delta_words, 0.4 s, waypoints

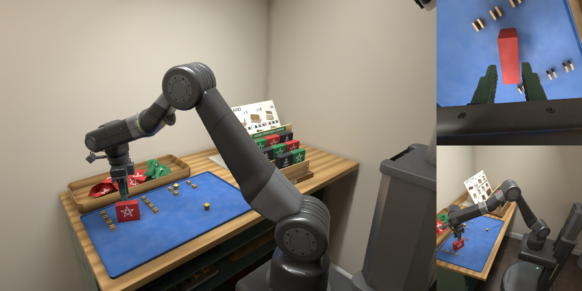R -338 507 853, 1 100 0, -20 0 98, 31. Base. Camera 618, -1 36 93, 100 2 0

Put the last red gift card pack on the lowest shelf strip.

R right 1 down 34 away 1 tipaway 0 open 17 B500500500
